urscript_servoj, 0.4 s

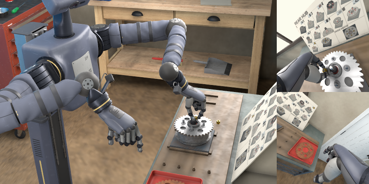R joints 119 81 -101 127 77 -76 48, 460 -324 1102, 0 0 -100, 100 0 0, 56, tips 15 -1 125, 15 95 126, 6 44 74, -10 40 65, -22 39 59. L joints 95 31 -102 110 55 -91 109, 543 118 966, 0 0 -100, -89 -47 0, 3, tips 15 -35 125, 16 -61 126, 6 -44 74, -10 -40 66, -21 -39 59. Torso joints 697. Base. Camera 939 -1207 1826, -38 79 -48, 91 42 -4
servoj([2.0853, 1.4100, -1.7637, 2.2181, 1.3513, -1.3261, 0.8382]) # right
rq_move(107) # right
set_thumb([0.015, -0.001, 0.125]) # right
set_index([0.015, 0.095, 0.126]) # right
set_middle([0.006, 0.044, 0.074]) # right
set_ring([-0.010, 0.040, 0.065]) # right
set_little([-0.022, 0.039, 0.059]) # right
servoj([1.6563, 0.5371, -1.7879, 1.9131, 0.9677, -1.5868, 1.9045]) # left
rq_move(248) # left
set_thumb([0.015, -0.035, 0.125]) # left
set_index([0.016, -0.061, 0.126]) # left
set_middle([0.006, -0.044, 0.074]) # left
set_ring([-0.010, -0.040, 0.066]) # left
set_little([-0.021, -0.039, 0.059]) # left
set_torso([0.697])
set_base([0.000, 0.000, 0.0000])

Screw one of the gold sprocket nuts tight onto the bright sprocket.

servoj([2.0877, 1.4101, -1.7617, 2.2160, 1.3552, -1.3285, 0.8354]) # right
rq_move(106) # right
set_index([0.015, 0.096, 0.126]) # right
set_middle([0.006, 0.044, 0.073]) # right
set_ring([-0.010, 0.040, 0.066]) # right
set_little([-0.021, 0.038, 0.059]) # right
servoj([1.6799, 0.6833, -1.8134, 1.9896, 0.9236, -1.2674, 1.4904]) # left
rq_move(255) # left
set_thumb([0.019, -0.068, 0.107]) # left
set_index([0.022, -0.025, 0.108]) # left
set_middle([0.006, -0.044, 0.070]) # left
set_ring([-0.010, -0.040, 0.062]) # left
set_little([-0.021, -0.040, 0.056]) # left
set_torso([0.696])
